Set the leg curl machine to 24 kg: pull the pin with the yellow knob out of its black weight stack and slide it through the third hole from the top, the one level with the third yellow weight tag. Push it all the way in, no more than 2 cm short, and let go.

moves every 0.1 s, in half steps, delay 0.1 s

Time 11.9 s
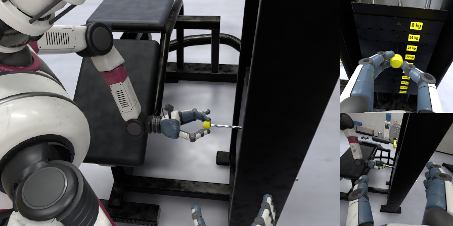C551 R518669319517519597595471489126t500425645i523574647m500574647r477574647e451626217 L512733420599499488488500401017t500517644i523487646m500483646r477417643e430663453

L502500500
L502500500
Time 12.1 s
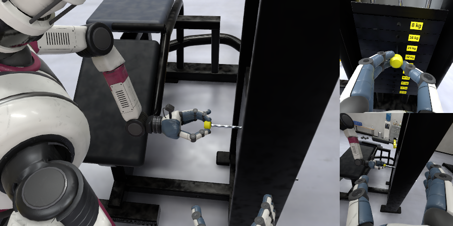C551 R518669319517519597595471489126t500425645i523574647m500574647r477574647e451626217 L513733420599499488488500401017t500517644i523487646m500483646r477417643e430663453

hold
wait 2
L513500499
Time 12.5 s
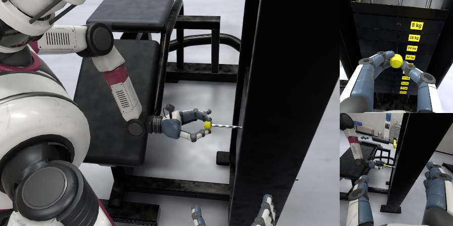C551 R518669319517519597595471489126t500425645i523574647m500574647r477574647e451626217 L513733420599499488488500401017t500517644i523487646m500483646r477417643e430663452

L529500496
L542500494
